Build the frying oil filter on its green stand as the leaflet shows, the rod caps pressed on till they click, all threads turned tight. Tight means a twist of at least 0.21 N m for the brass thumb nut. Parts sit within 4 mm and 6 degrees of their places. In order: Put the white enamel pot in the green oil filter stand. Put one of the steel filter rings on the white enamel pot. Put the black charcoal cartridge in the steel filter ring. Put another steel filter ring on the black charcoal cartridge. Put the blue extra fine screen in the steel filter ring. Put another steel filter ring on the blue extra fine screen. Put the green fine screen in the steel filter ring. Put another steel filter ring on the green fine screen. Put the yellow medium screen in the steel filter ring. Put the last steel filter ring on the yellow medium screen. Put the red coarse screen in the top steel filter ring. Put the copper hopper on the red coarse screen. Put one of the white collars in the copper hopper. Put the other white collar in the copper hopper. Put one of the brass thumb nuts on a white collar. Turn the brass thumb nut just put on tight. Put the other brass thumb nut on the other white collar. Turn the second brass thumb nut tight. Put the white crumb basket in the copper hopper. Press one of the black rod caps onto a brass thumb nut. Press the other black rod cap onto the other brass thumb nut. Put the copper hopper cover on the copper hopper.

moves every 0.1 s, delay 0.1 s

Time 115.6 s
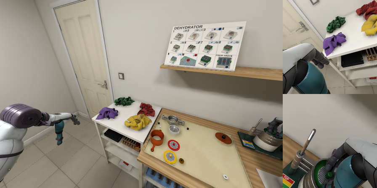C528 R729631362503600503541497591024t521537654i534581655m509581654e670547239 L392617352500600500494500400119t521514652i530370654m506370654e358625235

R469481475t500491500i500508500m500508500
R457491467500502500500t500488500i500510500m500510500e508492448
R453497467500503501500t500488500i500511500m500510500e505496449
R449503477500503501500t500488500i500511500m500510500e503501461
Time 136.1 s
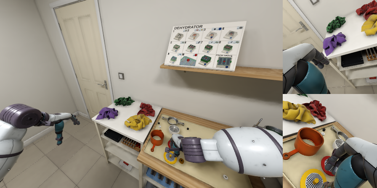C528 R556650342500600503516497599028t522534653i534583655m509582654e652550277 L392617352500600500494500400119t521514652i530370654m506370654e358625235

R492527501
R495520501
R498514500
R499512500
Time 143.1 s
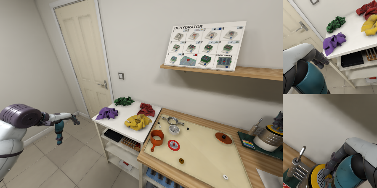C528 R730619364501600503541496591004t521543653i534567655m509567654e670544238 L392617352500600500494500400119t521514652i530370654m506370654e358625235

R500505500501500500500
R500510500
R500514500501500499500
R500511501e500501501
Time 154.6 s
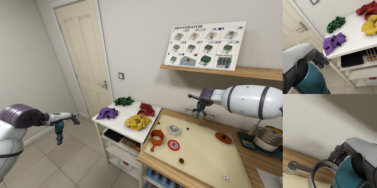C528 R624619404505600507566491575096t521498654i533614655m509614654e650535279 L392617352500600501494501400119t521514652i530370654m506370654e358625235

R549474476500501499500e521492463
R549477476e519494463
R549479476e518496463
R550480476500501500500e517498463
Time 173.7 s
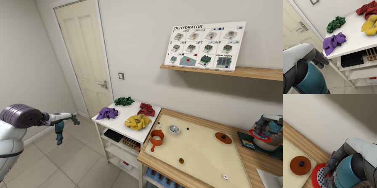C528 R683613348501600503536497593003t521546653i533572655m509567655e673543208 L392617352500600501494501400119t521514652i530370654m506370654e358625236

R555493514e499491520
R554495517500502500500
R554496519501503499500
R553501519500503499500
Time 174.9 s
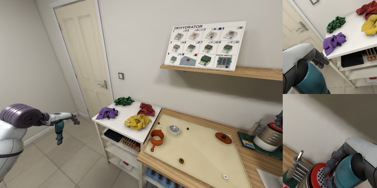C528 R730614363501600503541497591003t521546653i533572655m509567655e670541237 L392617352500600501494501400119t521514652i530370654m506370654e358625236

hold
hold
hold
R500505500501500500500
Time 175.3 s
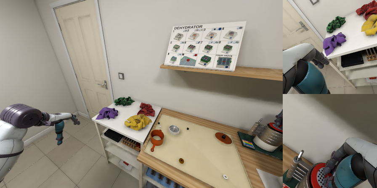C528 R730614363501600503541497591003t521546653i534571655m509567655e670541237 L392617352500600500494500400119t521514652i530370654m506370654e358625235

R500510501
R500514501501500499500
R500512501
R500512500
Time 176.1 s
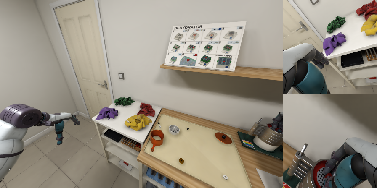C528 R730621363502600504541495591003t521546653i534572655m509567655e670544238 L392617352500600500494500400119t521514652i530370654m506370654e359625236

Rt500503499i499498499m500499499
Rt500501500i500499500m500499500
Rt500499500i500501500m500501500
hold
Rt500498500i500501500m500501500
Ri500501500m500501500
Rt500496500i500503500m500504500
Rt500491500i500507500m500510500
Rt500487500i500509500m500513500
Rt500488500i500505500m500508500
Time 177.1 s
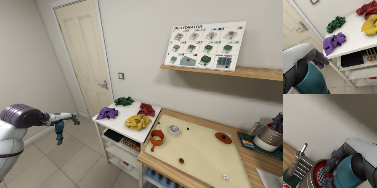C528 R730621363502600504541495591011t521543653i534576655m509573655e670544238 L392617352500600500494500400119t521514652i530370654m506370654e359625236

Rt500490500i499501500
hold
Ri500499500
Rt500498501
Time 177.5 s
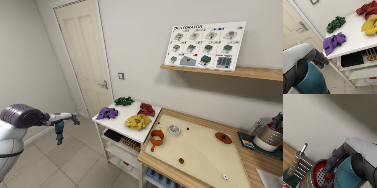C528 R730621363502600504541495591029t521531652i533581655m509581655e670544238 L392617352500600500494500400119t521514652i530370654m506370654e359625236

Rt500500501
Rt500501501
Rt500502501
hold
Rt500502500
Rt500503500e501508498
Re502514497
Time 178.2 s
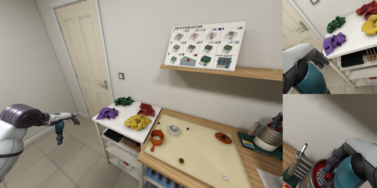C528 R730621363502600504541495591027t521533654i534581655m509581655e670545237 L392617352500600500494500400119t521514652i530370654m506370654e359625236

Rt500503500e502517496
Re501516496
Re501516496
Re501516497
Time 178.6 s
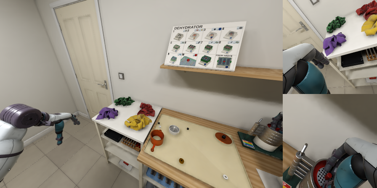C528 R730621363502600504541495591024t521536654i534581655m509581655e670550236 L392617352500600501494501400119t521514652i530370654m506370654e359625236

Rt501500499e500517497
R500502500e500517498
Re500516498
Rt500499500e500516499
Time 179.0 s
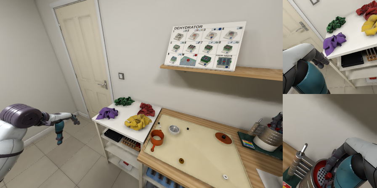C528 R730621363502600504541495591024t522536653i534581655m509581655e670556235 L392617352500600501494501400119t521514652i530370654m506370654e358625236

Re499516499
Re498517500
Re498517500
R501502500t500499501e498517501
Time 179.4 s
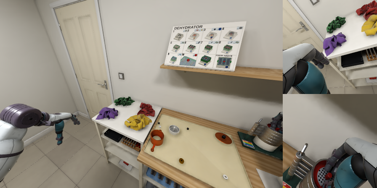C528 R730621363502600504541495591024t522536653i534581655m509581655e670564235 L392617352500600501494501400119t521514652i530370654m506370654e359625236

Re498517502
Rt499498501e497518502
Re496519502
R501503500500500500500e496519503
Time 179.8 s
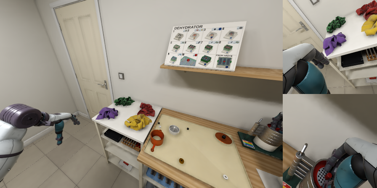C528 R730621363502600504541495591024t522536653i534581655m509581655e669569235 L392617352500600501494501400119t521514652i530370654m506370654e359625236

Re495519503
R500503500e495520504
Re494520505
Re493521506
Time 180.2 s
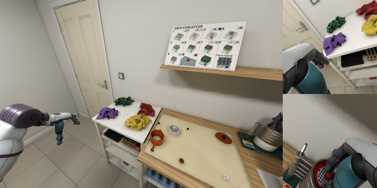C528 R730621363502600504541495591024t521536653i534581655m509581655e667578237 L392617352500600500494500400119t521514652i530370654m506370654e359625236

Rt499497500e492521507
Re491521508
R501503500e493517507
Re496510504
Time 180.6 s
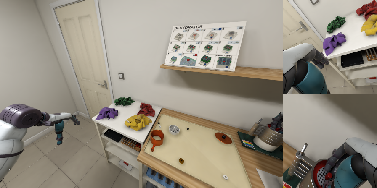C528 R730621363502600505541495591024t521536653i534581655m509581655e664584239 L392617352500600501494501400119t521514652i530370654m506370654e359625236

hold
R500503500500500500500
hold
hold
R500490501
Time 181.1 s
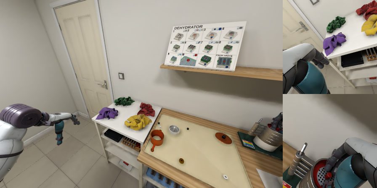C528 R730621363502600504541495591024t521536653i534581655m509581655e663587240 L392617352500600500494501400119t521514652i530370654m506370654e359625236

R497478501t499494501i500502500m500502500
R485466500t500493501i500505500m500505500
R469465497t501492500i500509500m500508500
R460473495500495500500t501492500i500510500m500510500
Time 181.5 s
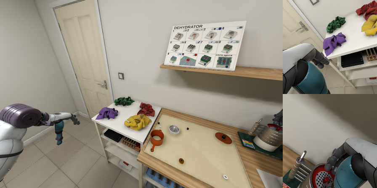C528 R726612363502600505541495591034t521530654i534584655m509584655e664584239 L392617352500600500494500400119t521514652i530370654m506370654e358625235

R458483495500489501500t500491500i500511500m500511500
R456492495501483501500t500490500i500511500m500511500
R452495495501481501500t500489500i500511500m500511500
R447498494501481502500t500489500i500511500m500511500
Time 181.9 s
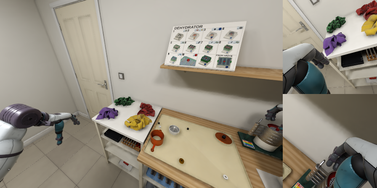C528 R706605360502600506523494597063t521517654i534600655m509600655e666585229 L392617352500600500494501400119t521514652i530370654m506370654e358625235

R442498495500483502500t500489500i500510500m500511500e502500482
R440500496500485502500t500489500i500510500m500511500
R440502498500486502500t500489500i500510500m500510500
R441507500501487502500t500489500i500511500m500510500
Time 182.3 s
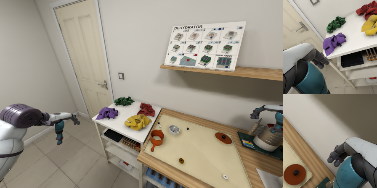C528 R686605359500600506504494600087t521504654i534612655m509612655e667585224 L392617352500600501494501400119t521514652i530370654m506370654e359625236

R441508502501487502500t500489499i499508500m500511499
R441508503500487502500t500490499i499506501m500510500
R441509503500487502500
R441510504501485501500i500504499m500503500
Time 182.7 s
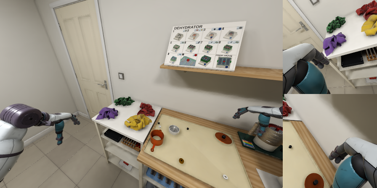C528 R662607359498600507487493599114t521490653i533624655m509626655e666588222 L392617352500600500494500400119t521514652i530370654m506370654e358625236

R442510505501482501500
R442511506501480502500
R443512507501481502500
R442513508500481502500
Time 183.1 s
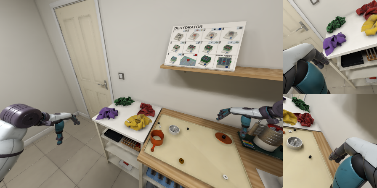C528 R636612361495600508460491591116t521489653i533622656m509627655e662596228 L392617352500600500494500400119t521514652i530370654m506370654e358625236

R442512508500482501500
R443512508501483501500
R443514508501484501500
R443514508501484501500
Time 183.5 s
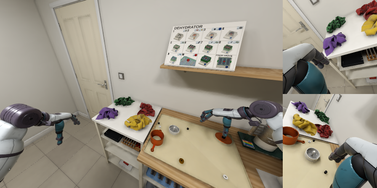C528 R616617363493599507442490581116t521489653i533622656m509627655e658601235 L392617352500600500494500400119t521514652i530370654m506370654e358625236

R443514509501484501500
R444514510501484501500
R444515510500483501500
R445514509500482501500
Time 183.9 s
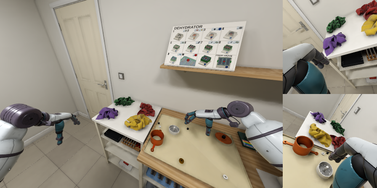C528 R593623367491599507425489566116t521489653i533622656m509627655e651608246 L392617352500600500494500400119t521514652i530370654m506370654e358625236

R446513509501481501500
R450513508501481501500
R454512508501481501500
R459512506501481501500
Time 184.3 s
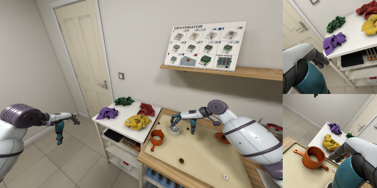C528 R572628370488599505411488544116t521489653i533622656m509627655e641613259 L392617352500600500494500400119t521514652i530370654m506370654e358625236

R462511506501481501500
R462511506501485501500
R459512507500490500500
R454514508500495500500
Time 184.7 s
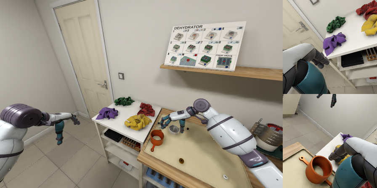C528 R556633372486599503403486521116t521489653i533622656m509627655e631616270 L392617352500600500494500400119t521514652i530370654m506370654e358625236

R452516508
R459517506e481509512
R471515504
R486509502
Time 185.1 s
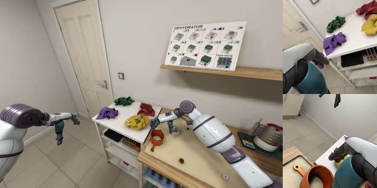C528 R538639375487599502403487519116t521489653i533622656m509627655e620620278 L392617352500600500494500400119t521514652i530370654m506370654e359625235

hold
hold
hold
hold
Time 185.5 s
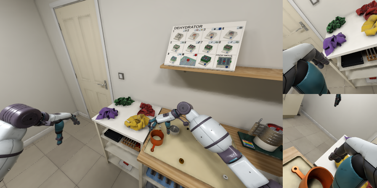C528 R536640375486599502403486519116t521489653i533622656m509627655e619621278 L392617352500600501494501400119t521514652i530370654m506370654e358625236

R500509500
R500520500
R500529500
R500530500501499500500
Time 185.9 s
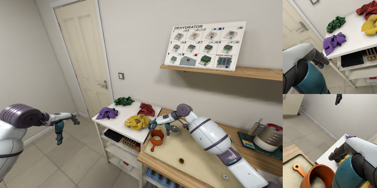C528 R536646375486599502403486519116t521489653i533622656m509627655e619622277 L392617352500600500494500400119t521514652i530370654m506370654e358625235

R500525499
R500520499
R500514500i501505498
R500514500i501505498
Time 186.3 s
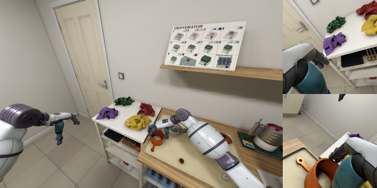C528 R536654375486599503403486518117t521489653i533624655m509627655e618625275 L392617352500600501494501400119t521514652i530370654m506370654e358625236

R501509500i500506498
Ri500505498
hold
hold
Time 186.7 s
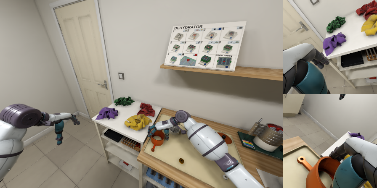C528 R536657375486599503403485518118t521489653i534628654m509627655e617627274 L392617352500600500494500400119t521514652i530370654m506370654e358625236

R503503501
R505503502t500504501m500499500
Rt500507501i500501500m500495500
R503503501
Rt500504500m500495500
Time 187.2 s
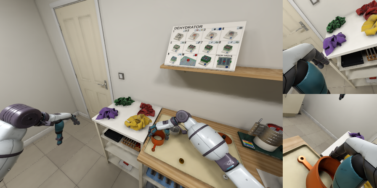C528 R537657376486599503403485518112t521494654i534629654m509624655e617627274 L392617352500600500494500400119t521514652i530370654m506370654e358625236

Rt500503500i499500500m500495500
Rt500503500i500499500m500501500
Rt500503500m500502500
Rt500503500m500502500
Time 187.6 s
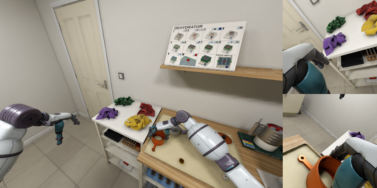C528 R537658375486599503403486518106t521499654i534629654m509623654e617627274 L392617352500600500494500400119t521514652i530370654m506370654e358625235

Rt500503500i500501500
Rt500503500
Rt500502500i500494501m500498500
Rt500511501i499489503m500493500
Rt501522501i499486503m500488500
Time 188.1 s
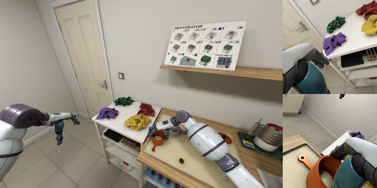C528 R537658375486599503403486518105t521501653i534629654m509623654e617626274 L392617352500600500494501400119t521514652i530370654m506370654e358625235

Rt501527500i499488503m500488500
Rt501528499i499487502m500488500
hold
hold
Ri499490502
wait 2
R502488499
R506476499
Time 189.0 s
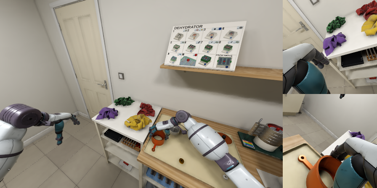C528 R537658375487599503403486518098t521503654i534623655m509620654e617626274 L392617352500600500494500400119t521514652i530370654m506370654e358625235

R520466498
R535467496
R548469494
R551473494500501501500
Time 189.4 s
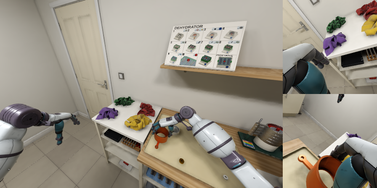C528 R547645374487599503403486518098t521503654i534623655m509620654e625621272 L392617352500600500494501400119t521514652i530370654m506370654e359625235

R547479494499504500500
R541484495499509500500
R537486495499514500500
R537488495500517500500
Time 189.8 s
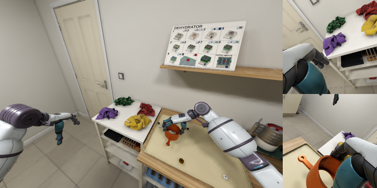C528 R565637372486599504404486526098t521503654i534623655m509620654e635617264 L392617352500600501494501400119t521514652i530370654m506370654e358625235

R540486494500519500500e525490470
R545486493500520500500
R551484493500519500500
R554485493500518500500
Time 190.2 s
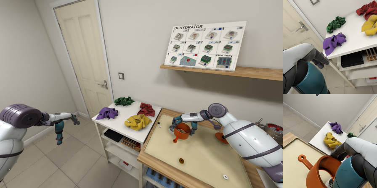C528 R582632371488599507415486550098t521503654i534623655m509620654e645613253 L392617352500600501494501400119t521514652i530370654m506370654e359625236

R556485493500516500500
R555484493500515500500
R556485492500514499500
R556485493500513499500
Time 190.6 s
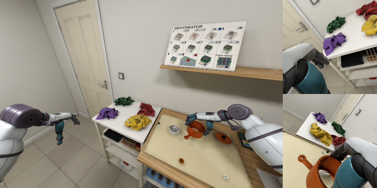C528 R601627368489599509426486566098t521503654i534623655m509620654e651609244 L392617352500600501494501400119t521514652i530370654m506370654e359625235

R556485493500513499500
R555485493500514500500t500527500i500491502
R556484493500514500500
R556484493500514500500
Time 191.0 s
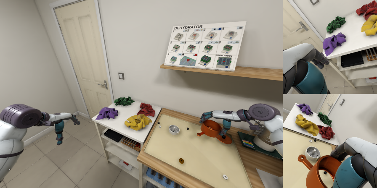C528 R624621366492599511440486579098t521503654i534623655m509620654e658603234 L392617352500600501494501400119t521514652i530370654m506370654e358625235

R556485493500514499500
R556485492500514499500
R555485492500513499500e511481484
R556484493500514499500
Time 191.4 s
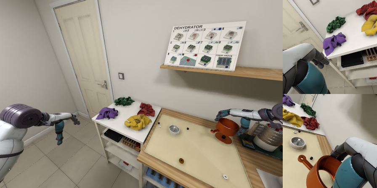C528 R650614363494599513459486590098t521503654i534623655m509620654e663594225 L392617352500600501494501400119t521514652i530370654m506370654e358625235

R555485493500514499500
R555485493500514499500
R556484493500514499500
R556484493500514499500
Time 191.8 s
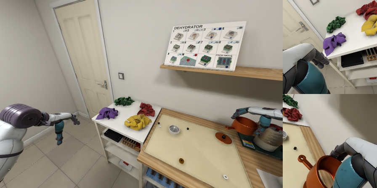C528 R672608360497599513477486596098t521503654i534623655m509620654e666588222 L392617352500600501494501400119t521514652i530370654m506370654e358625235

R556484493500514499500
R555485493500513499500
R554485493500513499500
R555484494500514499500
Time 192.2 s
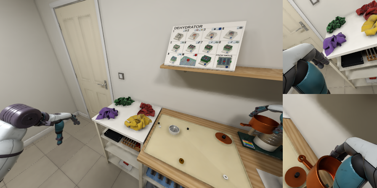C528 R695602357499599514495486599098t521503654i534623655m509620654e667584222 L392617352500600500494501400119t521514652i530370654m506370654e358625235

R555484494500514499500
R553485494500514499500
R541489497500512499500
R529494501500509499500
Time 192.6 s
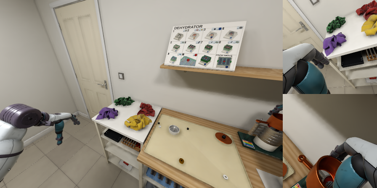C528 R714597355501599513512487598098t521503654i534623655m509620654e668581225 L392617352500600500494500400119t521514652i530370654m506370654e358625235

R522500509500505499500
R521504515
R517507520t502527499m499487500
R512508520
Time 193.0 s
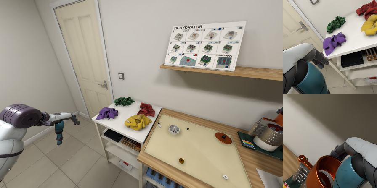C528 R726596358502599513521487597098t521503654i534623655m509620654e667580233 L392617352500600500494500400119t521514652i530370654m506370654e358625236

R505505514
R501501506
hold
hold
